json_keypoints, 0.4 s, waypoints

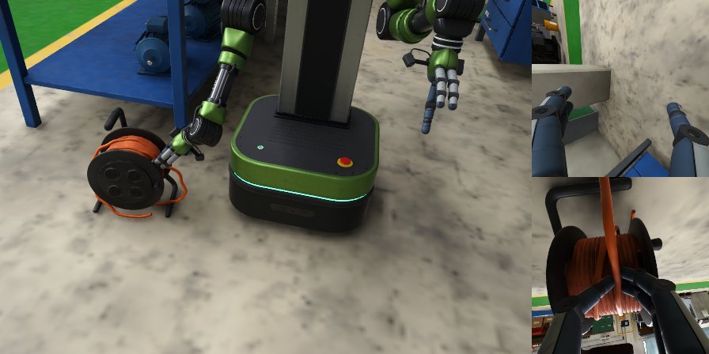R 248 -438 203, 18 -68 -71, 98 20 5, 6, tips 0 -16 146, 12 8 148, -12 7 147. L 428 280 604, 77 0 -64, -64 0 -77, 126, tips 0 75 145, 12 -74 147, -12 -74 147. Camera 1296 75 1042, -78 -13 -61, -21 98 7
{"right": {"points": [226.8, -356.6, 287.8, 235.7, -440.9, 201.9, 261.1, -435.6, 203.2], "thumb": [0.0, -15.6, 146.2], "index": [11.5, 7.7, 147.5], "middle": [-11.5, 7.2, 146.6]}, "left": {"points": [336.5, 280.5, 680.9, 381.5, 280.3, 547.9, 475.4, 280.6, 659.8], "thumb": [0.0, 75.2, 145.4], "index": [11.5, -74.1, 146.5], "middle": [-11.5, -74.1, 146.5]}}

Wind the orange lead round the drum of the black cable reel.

{"right": {"points": [226.6, -355.0, 283.0, 238.2, -438.6, 197.2, 257.7, -434.5, 198.1], "thumb": [0.0, 20.1, 124.4], "index": [11.5, -21.2, 130.7], "middle": [-11.5, -20.4, 131.1]}, "left": {"points": [336.5, 280.3, 681.1, 381.6, 280.2, 548.0, 475.4, 280.4, 660.0]}}
